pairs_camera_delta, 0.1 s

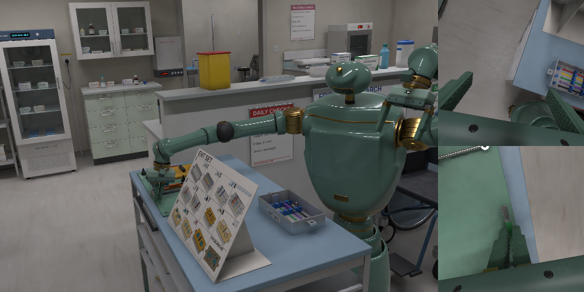R -252 212 1571, -15 97 21, -91 -5 -41, 7. L 494 -40 1049, -35 94 6, -50 -24 83, 110. Base. Camera 679, -5 -96 -29

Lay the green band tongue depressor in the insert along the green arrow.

R: position x=+7 y=-37 z=-10 rotation rx=-0.5 ry=-2.8 rz=-1.2 grip=-7 | L: position x=+1 y=+0 z=+0 | base forward=+0 left=+0 turn_left=+0.0
